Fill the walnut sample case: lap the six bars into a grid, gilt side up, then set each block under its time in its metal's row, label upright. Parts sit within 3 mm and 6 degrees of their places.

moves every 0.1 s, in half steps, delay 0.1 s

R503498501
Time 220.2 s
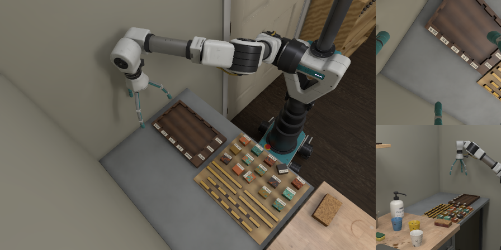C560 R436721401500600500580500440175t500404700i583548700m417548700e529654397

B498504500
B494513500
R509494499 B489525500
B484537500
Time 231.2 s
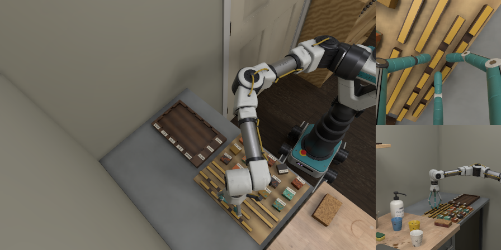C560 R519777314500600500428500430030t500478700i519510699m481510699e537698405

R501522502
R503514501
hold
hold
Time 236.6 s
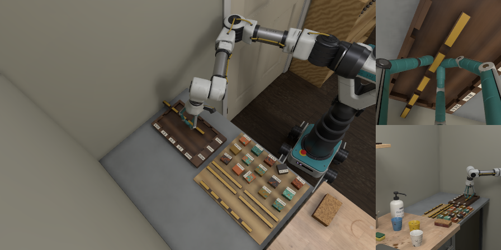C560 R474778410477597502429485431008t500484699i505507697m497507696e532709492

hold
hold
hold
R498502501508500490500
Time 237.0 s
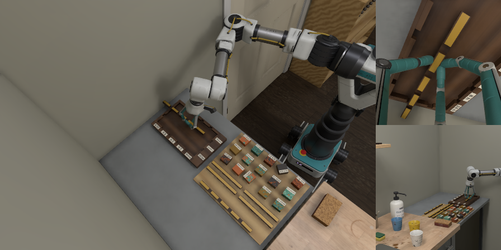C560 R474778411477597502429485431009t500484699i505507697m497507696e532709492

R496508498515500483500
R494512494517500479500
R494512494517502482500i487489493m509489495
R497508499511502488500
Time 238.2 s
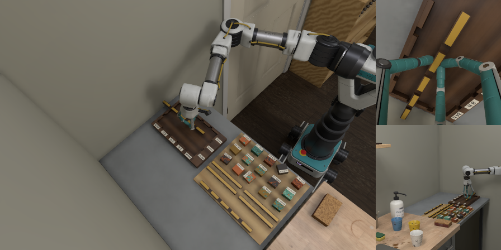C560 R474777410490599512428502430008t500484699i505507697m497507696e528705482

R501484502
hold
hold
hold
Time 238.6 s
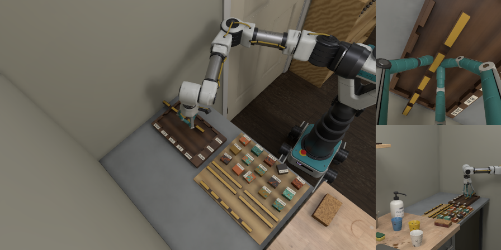C560 R474775411490599512428502430008t500484699i505507697m497507696e528705482

R502496503497504509500
R503496505491506520500
R503496508487508525500
R504496509486506526500
R503502508490506518500
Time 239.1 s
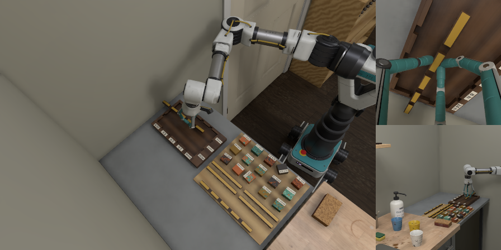C560 R473774410482598509427493432008t500484699i506507697m497507696e529706486

R502508506
R500512504i486490494m508488495
R499514503501500502500
R501510502
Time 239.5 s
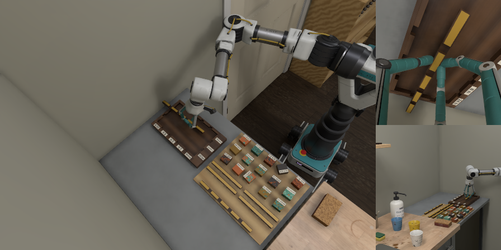C560 R473775411475597505426484434008t500484699i506507697m498507696e531708491

R503506501i487490494
R503504501
hold
R503502505
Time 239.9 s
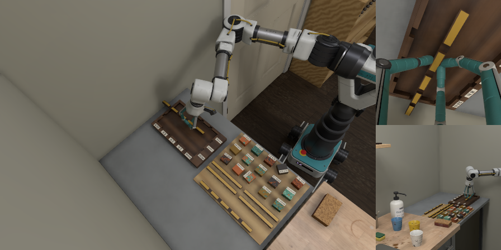C560 R473777411475597506426484434008t500484699i506507697m498507696e531708490

R504502507
hold
hold
hold
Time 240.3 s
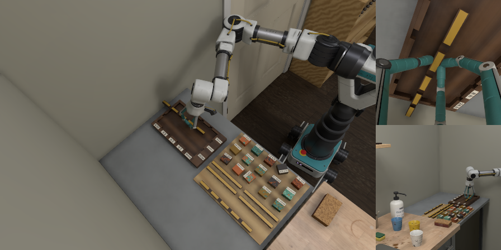C560 R474778411475597506427484434008t500484699i506507697m498507696e531709491

R501490502
R502480503
R501474502m507487495
R501474502
R501480502
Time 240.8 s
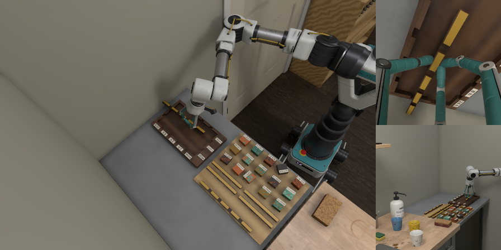C560 R474776411475597506427484434008t500484699i506506697m498507696e531708491

hold
hold
hold
hold
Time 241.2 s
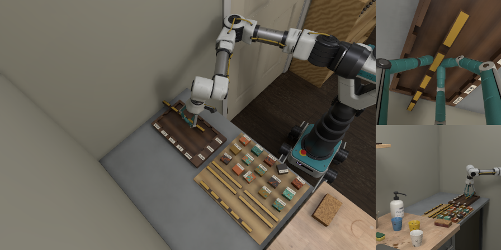C560 R474774411475597505427484434008t500484699i506506697m498507696e531708491

R498500501504506507500
R496502500508512512500e492492484
R496508500509510511500
R497510502
R498512504502504503500
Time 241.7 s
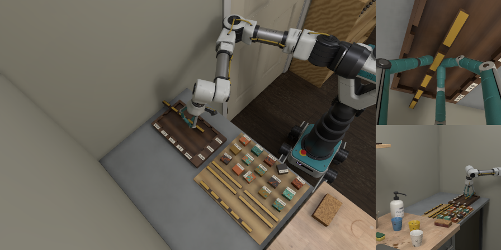C560 R473774411471595510425483437008t500484699i506506697m498507696e531707489

R500512504i487490494m506486495
R502510503
R504506502
R503504501
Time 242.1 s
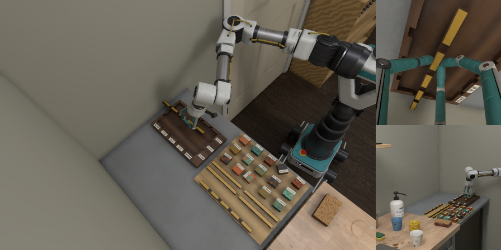C560 R473777411470595511424483437008t500484699i506506697m498507696e530707489

R503502501
R505502504
R506502506
hold
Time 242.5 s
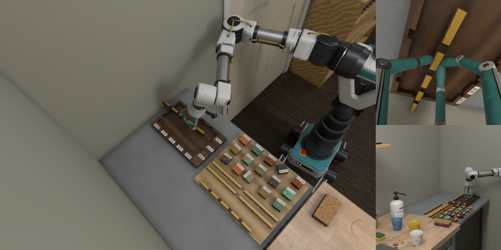C560 R473778411470595511424483438008t500484699i506506697m498507696e530708489

hold
hold
R501490502
R501482502m505485495
R501474502
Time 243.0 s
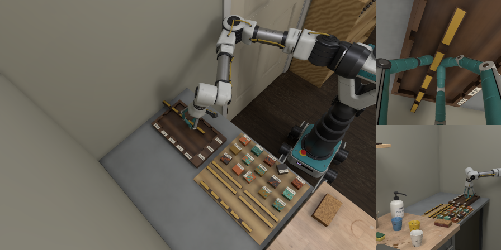C560 R474778411470595511424483437008t500484699i506506697m498507696e530708489

R502474503
R502480503
hold
hold
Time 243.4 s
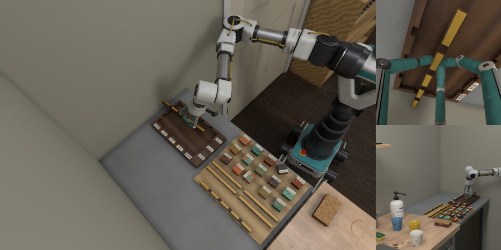C560 R474774411470595511424483437008t500484699i506506697m498507696e531707489

R501496502
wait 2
R497498499506506506500
R494502499511512510500
R494506499
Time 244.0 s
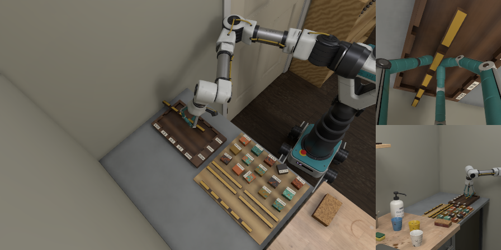C560 R473774411469594511424483438008t500484699i506506697m498507696e530707489

R496512500508508505500t501518494m504484495
R498514504
R499514506
R500510504
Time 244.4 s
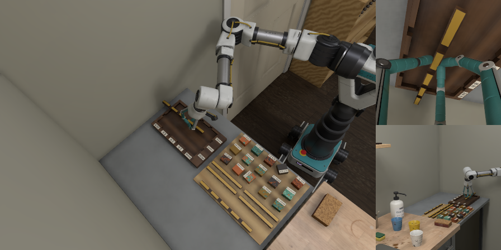C560 R473776411467593517421483441008t500484699i507505697m498506696e529707485

R504504502
R504502502
R502504503t501518494m502484496
R503504505
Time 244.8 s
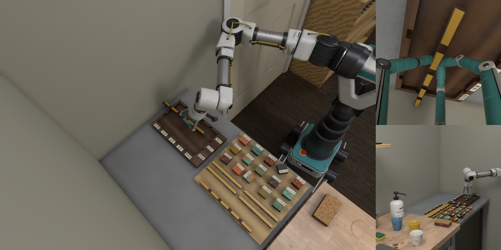C560 R473777411467593518421483441008t500484699i507505697m498506696e529707485

R504502507
hold
hold
hold
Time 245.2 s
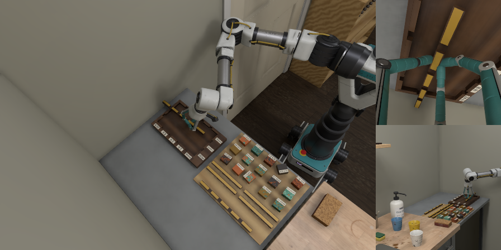C560 R473778411467593518421483441008t500484699i507505697m498506696e529707485

R501490502
R502482503
R501476502
R502474503
hold
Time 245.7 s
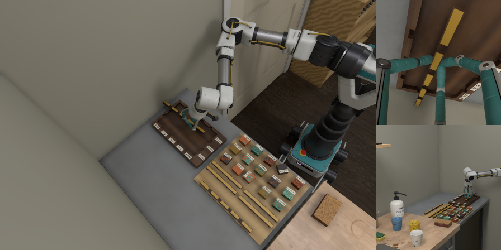C560 R473776411467593518421483441008t500484699i506505697m498507696e529707485

hold
R501494502t501518494m501483496
hold
hold
R511498491501502502500e496492491
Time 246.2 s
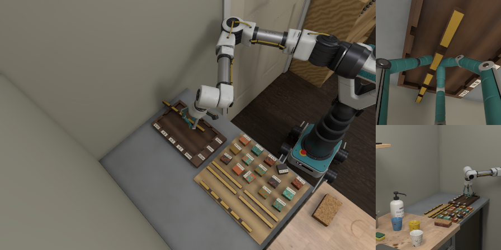C560 R473774411467593518421483441008t500484699i506505697m498506696e529707485

R522498479503504505500e491486479
R535498463504506507500e490488463
R543496453505508508500t501518494i492490495m508485495e487488454
R543496453504506507500
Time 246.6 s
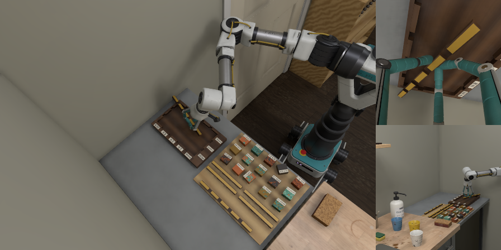C560 R476774409465592520420482442009t500483699i502507696m493505697e528705482

R539498461505506504500t501518494i492490495m510486495
R526498474504504502500
Rt501518494m511487494
hold
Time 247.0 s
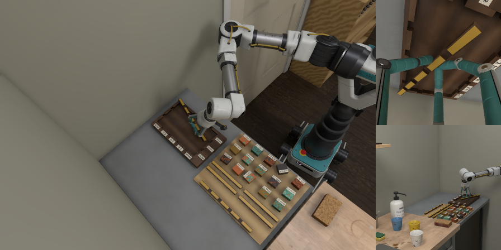C560 R481774402463590523419482444009t500484699i501507696m493505697e526703475

hold
hold
R504498499502492499500t501518494m512488494
R504498500506484498500
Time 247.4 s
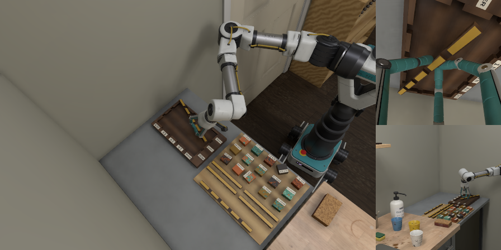C560 R482774401463590524419482444009t500484699i501507696m493505697e526703474

R506498498509478496500
R506500498512474497500m513489494
R507500496514472496500
R507500496514470496500
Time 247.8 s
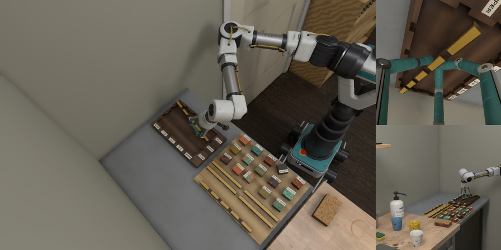C560 R482774401462590524425486435009t500484699i502507696m493505697e526703474

R507498496514472496500
R506498498511476495500m513490494
hold
hold
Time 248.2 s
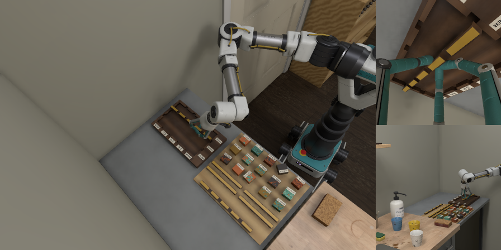C560 R483775400461589525437493423009t500484699i502507696m493506697e526703473

hold
Rm513491494
R503496501501500502500
hold
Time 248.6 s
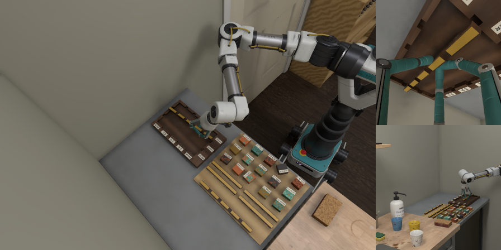C560 R483775400461589525439495421009t500484699i502507696m494506697e526703473

hold
R505502497501504502500t500516495m514491494
R507506496502508503500
R507508496502510503500
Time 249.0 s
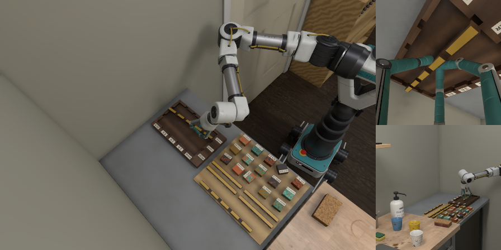C560 R483775400460588525439495421009t500485699i503508696m494507697e526703473

R504508500502510503500
R503508501502508503500m513492494
R504506502501506502500e498494489
Re500496496
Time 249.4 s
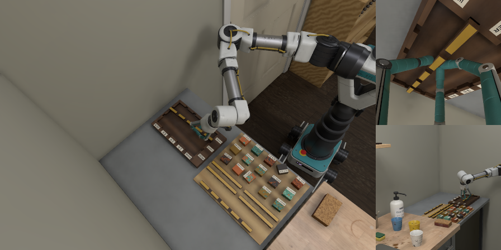C560 R483777400460587529434495425009t500485699i503508696m495507697e525704470

Ri491489495m511489495
hold
R503498501
Rm511490494
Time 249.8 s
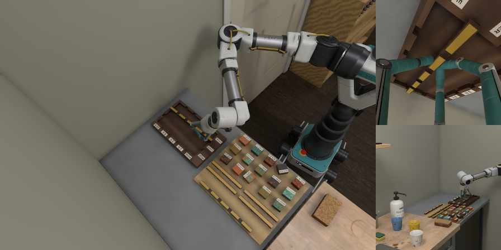C560 R483777400461587529433495426009t500485699i503508696m495507697e525703469

Ri492489495
R503496501498502501500t500515495m510491495
R500496500497506502500
R500498500495508503500
R500500500497508502500
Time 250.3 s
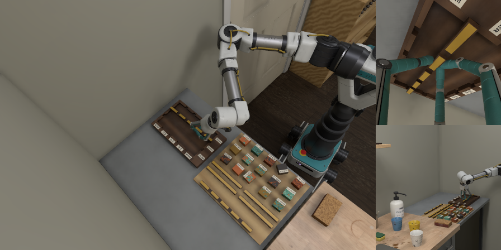C560 R483777400461587529432494427009t500485699i503508696m495507697e525703470

R501500502
R501500502
R502500503
hold
